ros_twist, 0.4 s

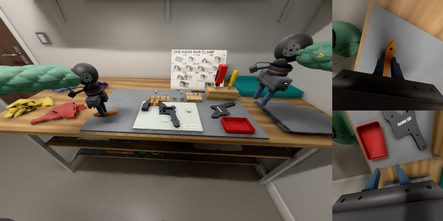R 593 -399 156, 0 0 -100, 100 0 0, 43. L 571 358 57, 0 0 -100, 98 19 0, 18. Base. Head 3 38. Camera 143 6 435, 78 4 -63, 5 -100 0

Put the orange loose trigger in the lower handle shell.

right_twist: {linear: {x: 0.001, y: -0.002, z: -0.002}, angular: {x: 0.00, y: 0.00, z: 0.00}}
right_gripper: {position: 0.043}
left_twist: {linear: {x: 0.019, y: -0.241, z: 0.025}, angular: {x: -0.01, y: -0.01, z: -1.19}}
left_gripper: {position: 0.008}
cmd_vel: {linear: {x: 0.000, y: 0.000}, angular: {z: 0.000}}
head: {pan: 0.00, tilt: 0.00}
